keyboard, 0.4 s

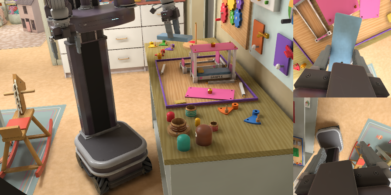R -377 414 1303, 0 100 0, -85 0 -53, 94. L 109 423 1536, 16 98 -12, -55 -1 -83, 61. Base. Camera 667, -3 45 89, 100 7 0

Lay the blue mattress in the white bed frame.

L> d58 f16 w64 q20 j1 x2
